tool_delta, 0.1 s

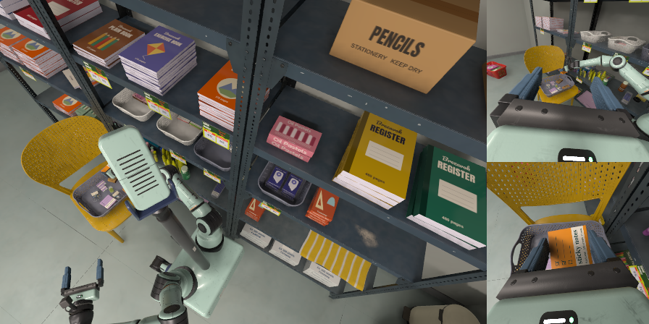R -721 1396 769, -68 61 41, 51 -1 86, 75. L -506 1029 148, -30 12 95, 95 9 29, 94. Camera 2088, 7 85 52, 100 -8 0

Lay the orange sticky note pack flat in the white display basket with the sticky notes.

R527494459487498503490 L500500499
